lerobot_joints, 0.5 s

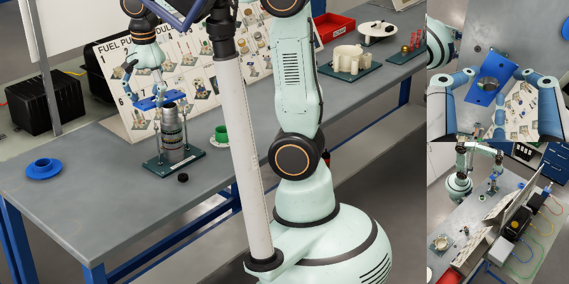R joints -29 -10 102 -5 78 36, 315 155 225, -1 2 -100, 99 -13 -1, 63, tips 0 -44 146, 29 23 145, -29 23 145. Torso joints 144. Base. Camera -821 972 910, 64 -57 -51, -69 -72 -5
{"j1.pos": -28.5, "j2.pos": -10.3, "j3.pos": 102.5, "j4.pos": -4.7, "j5.pos": 77.5, "j6.pos": 36.4, "grip.pos": 44, "thumb_x.pos": 0.0, "thumb_y.pos": -44.1, "thumb_z.pos": 146.3, "index_x.pos": 29.2, "index_y.pos": 22.5, "index_z.pos": 145.4, "middle_x.pos": -29.2, "middle_y.pos": 22.6, "middle_z.pos": 145.2, "t1.pos": 143.8, "forward.pos": 0.0, "left.pos": 0.0, "turn_left.pos": 0.0}

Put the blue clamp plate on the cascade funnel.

{"j1.pos": -21.2, "j2.pos": -10.7, "j3.pos": 105.1, "j4.pos": -4.0, "j5.pos": 74.9, "j6.pos": 21.8, "grip.pos": 34, "thumb_x.pos": 0.0, "thumb_y.pos": -31.2, "thumb_z.pos": 143.8, "index_x.pos": 25.2, "index_y.pos": 14.2, "index_z.pos": 143.7, "middle_x.pos": -25.5, "middle_y.pos": 14.9, "middle_z.pos": 143.7, "t1.pos": 143.8, "forward.pos": 0.0, "left.pos": -0.2, "turn_left.pos": 0.0}
